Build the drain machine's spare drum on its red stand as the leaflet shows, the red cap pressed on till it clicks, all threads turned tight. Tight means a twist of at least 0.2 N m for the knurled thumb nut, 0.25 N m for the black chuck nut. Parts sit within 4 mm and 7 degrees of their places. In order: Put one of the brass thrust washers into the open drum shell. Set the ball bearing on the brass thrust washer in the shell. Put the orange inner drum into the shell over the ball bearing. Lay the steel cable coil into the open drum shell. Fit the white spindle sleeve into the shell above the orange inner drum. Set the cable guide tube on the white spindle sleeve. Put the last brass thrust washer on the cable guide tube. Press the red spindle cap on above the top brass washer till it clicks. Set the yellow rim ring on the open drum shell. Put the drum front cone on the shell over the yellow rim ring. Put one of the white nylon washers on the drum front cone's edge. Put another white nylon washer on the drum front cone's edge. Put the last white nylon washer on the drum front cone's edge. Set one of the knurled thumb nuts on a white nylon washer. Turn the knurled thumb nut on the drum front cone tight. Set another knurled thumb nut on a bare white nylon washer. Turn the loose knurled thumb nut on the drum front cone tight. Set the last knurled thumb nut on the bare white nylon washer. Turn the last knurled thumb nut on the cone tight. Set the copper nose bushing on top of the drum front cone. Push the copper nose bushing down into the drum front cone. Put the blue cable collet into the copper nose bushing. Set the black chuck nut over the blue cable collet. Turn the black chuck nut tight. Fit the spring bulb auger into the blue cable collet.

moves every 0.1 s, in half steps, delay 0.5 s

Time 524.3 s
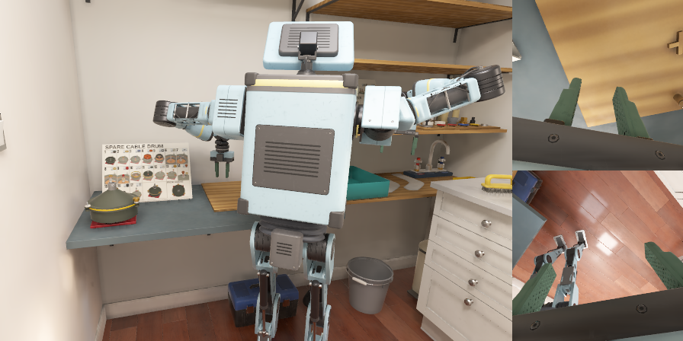C515 R650563578500600501595500468110e679493508 L463610636500600499599500485040e409530587

L598510538500462500500
L600514540500462500500
L600516540502464500500e593518555
L602522539502466502500
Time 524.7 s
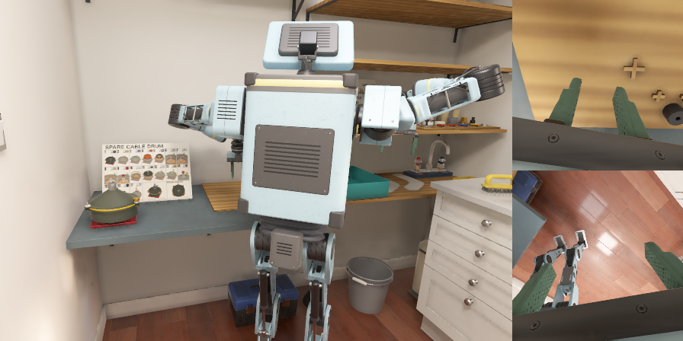C515 R650564578500600500595500468110e679492508 L482612643500600499599500513040e420534603

L598528540502468500500
L581540533502476500500
L561546524502484500500
L535544512500492500500
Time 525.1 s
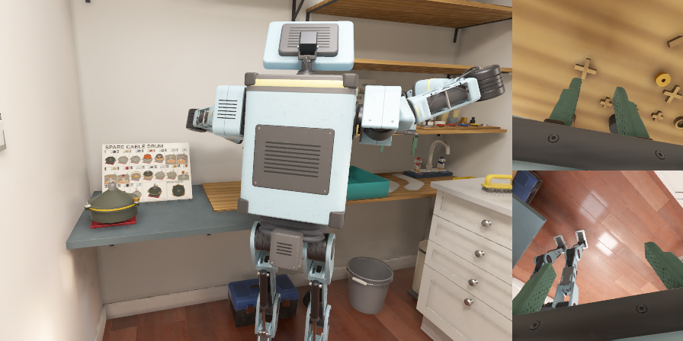C515 R650563578500600501595500468110e679492508 L503614651500600499592500540040e437539617

L513532506
L502518502
hold
hold
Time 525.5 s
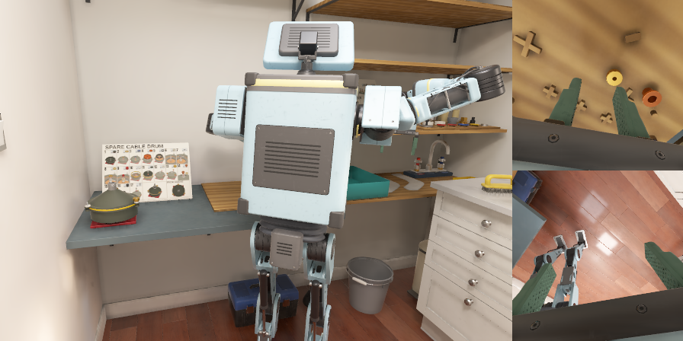C515 R650563578500600501595500468110e679492508 L524620659500600499580501560040e458545625

hold
L498510502
L499522504
L499528504
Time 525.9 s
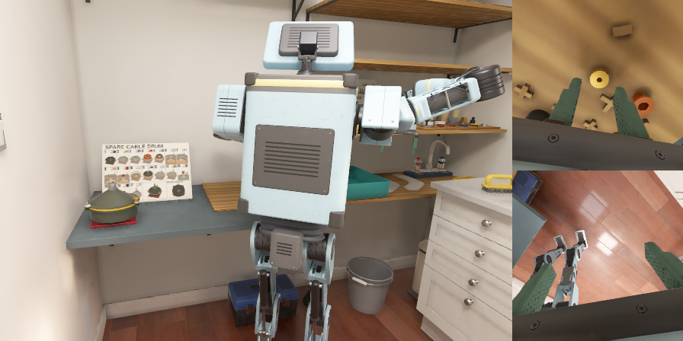C515 R650563578500600501595500468110e679492508 L528627661500600499578501563040e464549626

L498526502
L498522502
L500516500e504502499
L500508500e502496502
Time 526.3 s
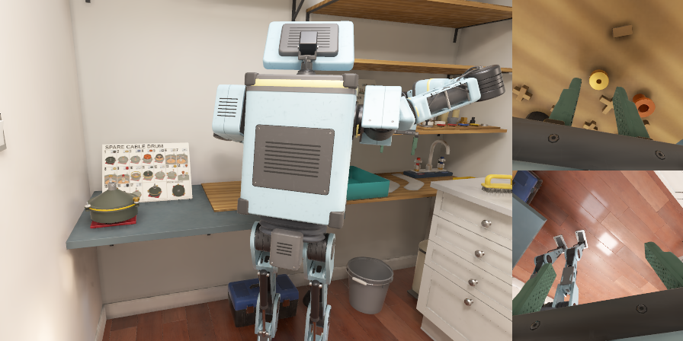C515 R650563578500600501595500468110e679492508 L528629661500600499578501563040e464549626

hold
hold
L500500500502500500472
hold
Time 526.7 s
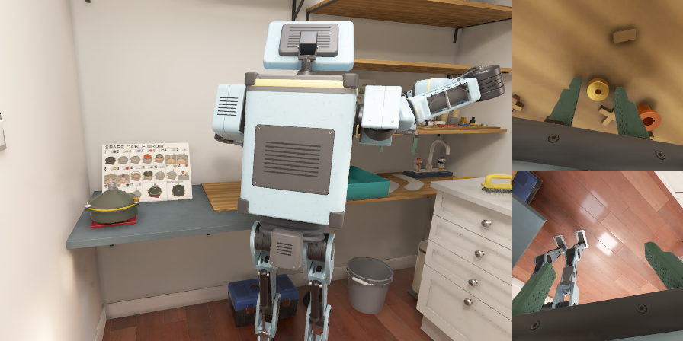C515 R650563578500600501595500468110e679493508 L528634662500600499578501563040e466552625

hold
hold
hold
hold
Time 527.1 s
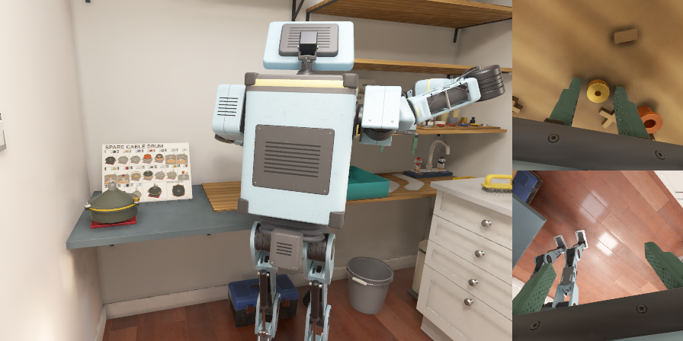C515 R650563578500600501595500468110e679493508 L528635662500600499578501563039e466552625

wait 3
L500502500
hold
hold
L498484498
L493466495498498500500
L477448486500492500500
L457440473500486500500
L434444460500478500500
L421452451498472500500
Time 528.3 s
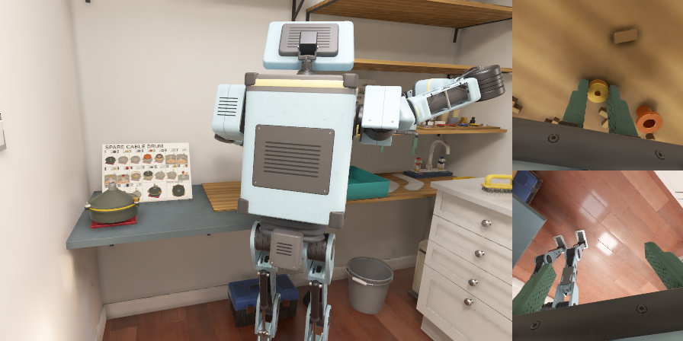C515 R650563578500600501595500468110e679493508 L528635662500600500578500563023e466552625

L414464446498470500500e406470461
L411472444498468500500
L411478444498466500500
L409482442498466500500
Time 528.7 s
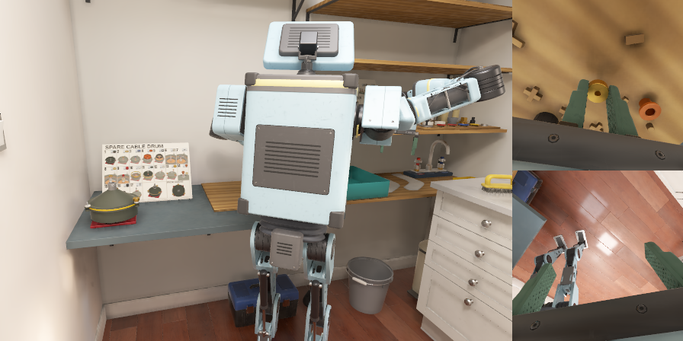C515 R650563578500600501595500468110e679493508 L523625658500600500574500567023e458547625

L409482444500466500500
L411484444500464500500
L414484446498464500500
L416484447498464500500
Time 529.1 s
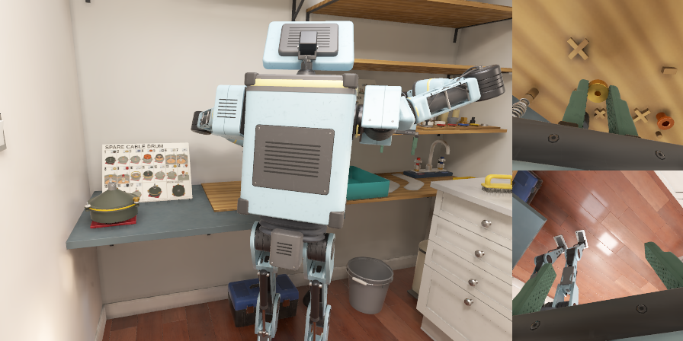C515 R650563578500600501595500468110e679492508 L505616648500600500558500582023e437541616

L416484449500464500500
L418486449500464500500
L420486449498464500500
L421486451498464500500
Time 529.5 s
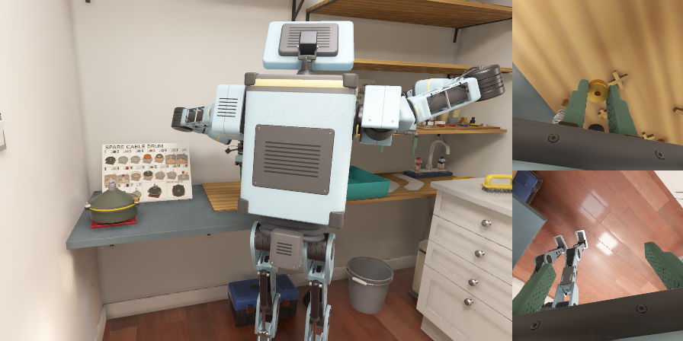C515 R650563578500600501595500468110e679492508 L485612635500600500534500594023e419536602

L421486453500466500500
L423486452500466500500e477468402
L423486450500464500500e485472401
L423486452498464500500e492472406
